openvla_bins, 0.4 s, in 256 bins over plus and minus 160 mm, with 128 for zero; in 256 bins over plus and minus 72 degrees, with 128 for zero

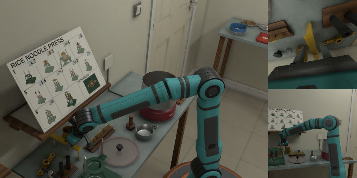R -297 267 1526, -41 60 69, -52 47 -71, 48. Camera 1189, 6 -81 -58

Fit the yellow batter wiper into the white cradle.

128 129 128 128 128 128 18
